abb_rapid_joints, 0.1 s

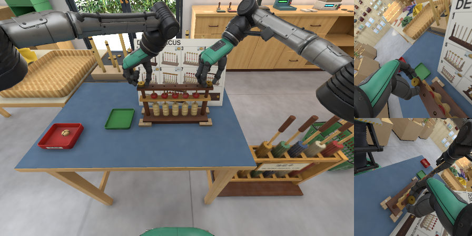R joints 100 22 -80 44 121 -96 -85, 599 -118 192, -1 0 -100, -37 93 1, 26, tips 15 26 124, 24 68 125, 6 67 125, -10 40 66, -22 39 59. L joints 115 16 -106 71 79 -109 129, 596 134 193, 0 1 -100, -17 -99 -1, 27, tips 15 -25 124, 23 -68 125, 6 -67 125, -10 -40 66, -21 -39 60. Torso joints 208. Base. Camera 158 0 476, 68 0 -74, 0 -100 0
T_ROB_R: MoveAbsJ [100.0,21.9,-80.2,44.0,120.7,-96.0,-85.2], vmax, fine, tool0;
T_ROB_R: g_MoveTo 26.3;
T_ROB_R: Set_thumb [15.1,26.0,124.2];
T_ROB_R: Set_index [23.9,67.6,125.2];
T_ROB_R: Set_middle [6.4,67.0,125.4];
T_ROB_R: Set_ring [-10.1,40.4,65.9];
T_ROB_R: Set_little [-21.7,39.1,59.4];
T_ROB_L: MoveAbsJ [114.9,15.5,-105.9,70.5,79.1,-109.1,128.7], vmax, fine, tool0;
T_ROB_L: g_MoveTo 27.2;
T_ROB_L: Set_thumb [15.3,-25.3,124.2];
T_ROB_L: Set_index [23.2,-67.6,125.5];
T_ROB_L: Set_middle [6.4,-67.5,125.1];
T_ROB_L: Set_ring [-9.7,-40.3,65.6];
T_ROB_L: Set_little [-21.5,-39.0,59.6];
Set_torso [208.4];
Set_base [0.0,0.0,0.0];

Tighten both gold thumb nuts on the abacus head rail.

T_ROB_R: MoveAbsJ [99.8,22.5,-80.1,45.0,120.6,-95.3,-84.1], vmax, fine, tool0;
T_ROB_R: g_MoveTo 18.8;
T_ROB_R: Set_thumb [15.1,30.0,124.2];
T_ROB_R: Set_index [23.9,63.6,125.2];
T_ROB_R: Set_middle [6.4,62.0,125.4];
T_ROB_R: Set_ring [-10.2,40.5,66.0];
T_ROB_R: Set_little [-21.4,39.1,59.4];
T_ROB_L: MoveAbsJ [114.9,15.9,-105.7,71.0,79.1,-108.7,128.5], vmax, fine, tool0;
T_ROB_L: g_MoveTo 19.1;
T_ROB_L: Set_thumb [15.3,-29.3,124.2];
T_ROB_L: Set_index [23.2,-62.6,125.5];
T_ROB_L: Set_middle [6.4,-62.5,125.1];
T_ROB_L: Set_ring [-9.7,-40.2,65.0];
T_ROB_L: Set_little [-21.3,-39.0,59.6];
